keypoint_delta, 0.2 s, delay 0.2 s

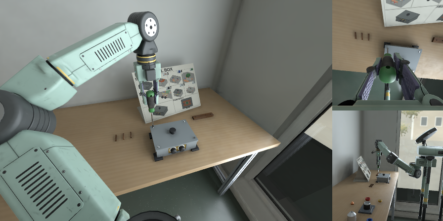R -66 258 416, 0 100 0, 93 0 38, 30. Base. Head -16 37. Camera 492, 0 61 79, 100 0 0

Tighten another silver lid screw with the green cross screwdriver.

R502503501528500528470500471 B500500500 E500500
